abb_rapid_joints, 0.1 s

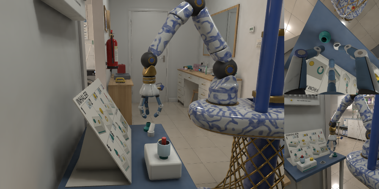R joints -10 24 9 121 -5 36 -87, 426 122 97, -1 1 -100, -35 94 1, 43, tips 0 -29 146, 25 15 146, -26 15 146. Torso joints 539. Base. Camera 380 1028 390, 9 -97 -21, -100 -9 0
MoveAbsJ [-9.9,24.4,9.5,120.8,-5.4,35.6,-87.4], vmax, fine, tool0;
g_MoveTo 42.8;
Set_thumb [0.0,-29.4,146.2];
Set_index [25.3,14.6,146.1];
Set_middle [-25.5,15.0,146.2];
Set_torso [538.9];
Set_base [0.0,0.0,0.0];

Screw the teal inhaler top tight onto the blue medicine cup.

MoveAbsJ [-6.7,26.0,8.6,121.9,-6.3,32.9,-90.6], vmax, fine, tool0;
g_MoveTo 43.0;
Set_thumb [0.0,-29.5,146.2];
Set_index [24.9,14.4,146.1];
Set_middle [-25.3,14.5,146.1];
Set_base [0.0,-0.1,0.0];
